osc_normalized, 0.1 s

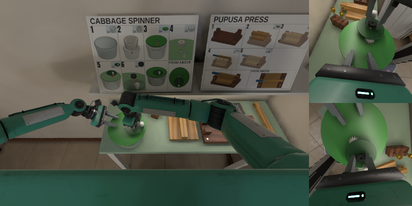R 467 110 1031, 2 0 -100, 96 -28 2, 32. L 496 223 1004, -1 -75 -66, -100 1 0, 40. Base. Head 0 54. Camera 127 2 1703, 58 0 -81, 0 -100 0

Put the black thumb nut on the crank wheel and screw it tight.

[-0.002, -0.001, -0.003, 0.000, -0.001, 0.345, 0.42, 0.000, 0.000, 0.000, 0.000, 0.000, 0.000, 0.27, 0.000, 0.000, 0.000, 0.000, 0.000]
